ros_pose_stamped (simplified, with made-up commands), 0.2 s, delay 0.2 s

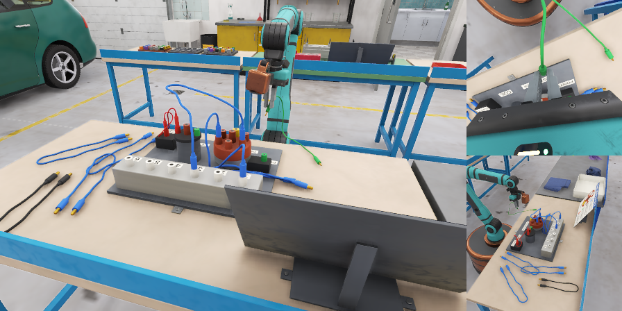R 361 19 143, 8 -1 -100, 11 99 -1, 11. Base. Camera 1303 219 485, -81 -29 -50, -34 94 0
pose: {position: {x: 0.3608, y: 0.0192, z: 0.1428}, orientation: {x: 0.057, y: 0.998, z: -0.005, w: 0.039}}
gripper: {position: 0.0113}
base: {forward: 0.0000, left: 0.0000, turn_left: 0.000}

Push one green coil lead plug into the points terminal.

pose: {position: {x: 0.4141, y: 0.0198, z: 0.1502}, orientation: {x: -0.200, y: 0.976, z: -0.023, w: -0.087}}
gripper: {position: 0.0004}
base: {forward: 0.0000, left: 0.0001, turn_left: 0.000}
